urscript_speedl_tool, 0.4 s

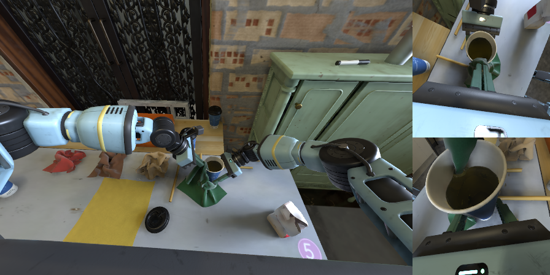R 32 575 331, -81 53 -24, -29 -1 96, 63. L -24 455 313, 49 87 8, 16 0 -99, 2. Base. Head 3 45. Camera 628, 0 71 71, 100 0 0

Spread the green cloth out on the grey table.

speedl(in_tool([0.000, 0.000, 0.000, 0.00, 0.00, 0.00]), a=5) # right
rq_move(115) # right
speedl(in_tool([0.000, 0.000, 0.000, 0.00, 0.00, 0.00]), a=5) # left
rq_move(245) # left
set_base([0.000, 0.000, 0.000])
set_head([0.00, 0.00])
